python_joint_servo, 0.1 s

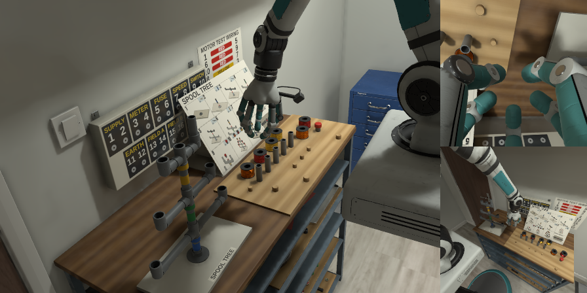R joints 19 20 123 20 35 -80, 498 -97 242, 12 16 -98, 69 69 20, 37, tips 0 -27 146, 25 -8 147, 15 21 147, -16 21 146, -26 -8 146. Torso joints 861. Base. Camera 12 757 767, 51 -70 -50, -84 -54 -10
arm.servo_j([0.327, 0.341, 2.153, 0.341, 0.613, -1.392])
arm.gripper.move(0.037)
arm.move_thumb(0.000, -0.027, 0.146)
arm.move_index(0.025, -0.008, 0.147)
arm.move_middle(0.015, 0.021, 0.147)
arm.move_ring(-0.016, 0.021, 0.146)
arm.move_little(-0.026, -0.008, 0.146)
torso.move(0.861)
base.move(0.000, 0.000, 0.000)

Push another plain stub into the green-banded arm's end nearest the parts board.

arm.servo_j([0.391, 0.484, 2.066, 0.418, 0.574, -1.593])
